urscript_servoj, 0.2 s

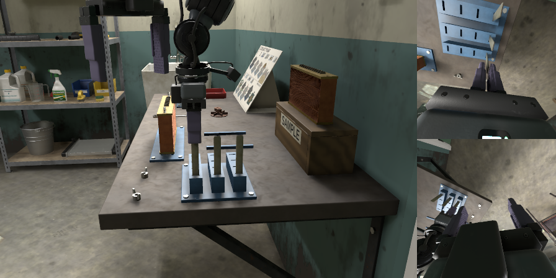R joints 16 -8 -32 86 7 -104 25, 463 2 315, 0 0 -100, 0 -100 0, 94. L joints 48 34 -95 82 -54 -29 0, 375 193 142, 0 0 -100, 77 -64 0, 11. Torso joints 760. Base. Camera 903 -254 374, -69 64 -33, 68 73 -2
servoj([0.2767, -0.1381, -0.5520, 1.5000, 0.1300, -1.8088, 0.4401]) # right
rq_move(0) # right
servoj([0.8384, 0.5933, -1.6647, 1.4281, -0.9413, -0.5032, 0.0058]) # left
rq_move(226) # left
set_torso([0.760])
set_base([0.000, 0.000, 0.0000])

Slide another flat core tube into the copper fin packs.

rq_move(234) # left
set_base([0.000, 0.000, 0.0001])
